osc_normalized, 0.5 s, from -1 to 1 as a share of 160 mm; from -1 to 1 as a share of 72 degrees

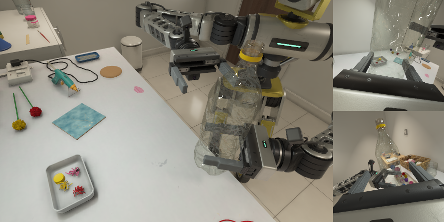R 461 -253 363, 89 46 0, 46 -89 0, 108. L 541 -228 267, 4 -100 0, -100 -4 1, 80. Camera 818 -283 599, -72 -12 -69, -22 97 6

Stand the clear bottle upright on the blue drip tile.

[0.416, 0.209, -0.006, 0.008, 0.006, 0.002, -0.84, 0.000, -0.001, 0.000, 0.000, 0.000, 0.000, -0.42]
